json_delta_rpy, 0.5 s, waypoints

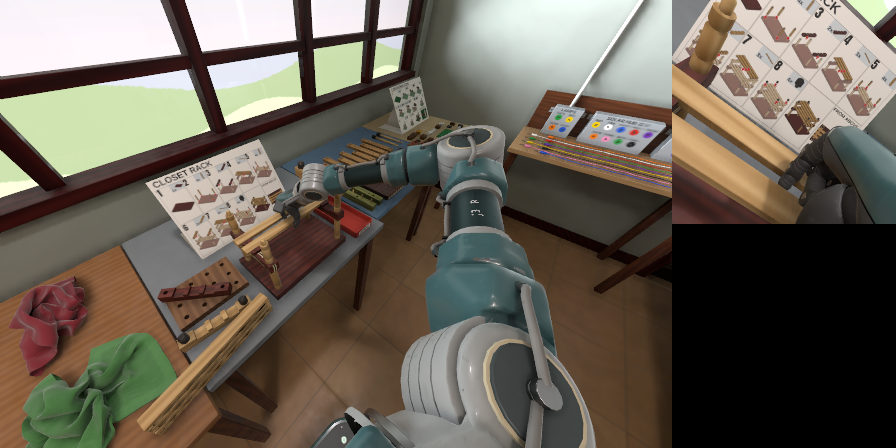R 604 -308 168, 7 1 -100, 99 11 7, 21, tips 15 22 124, 15 72 125, 7 43 74, -10 40 66, -22 39 60. Base. Camera 113 -61 670, 53 -48 -70, -67 -74 0

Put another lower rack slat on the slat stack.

{"arm": {"position": {"x": 0.0, "y": 0.3, "z": -0.3}, "rotation": {"roll": -0.1, "pitch": -0.1, "yaw": 0.1}, "grip": 0.13, "thumb": {"thumb_x": 0.2, "thumb_y": 8.9, "thumb_z": 0.0}, "index": {"index_x": 0.0, "index_y": 1.0, "index_z": 0.6}, "middle": {"middle_x": -0.1, "middle_y": 0.1, "middle_z": -0.4}, "ring": {"ring_x": 0.0, "ring_y": -0.1, "ring_z": -0.1}, "little": {"little_x": 0.2, "little_y": 0.0, "little_z": 0.1}}, "base": {"forward": 0.1, "left": 0.4, "turn_left": 0.0}}
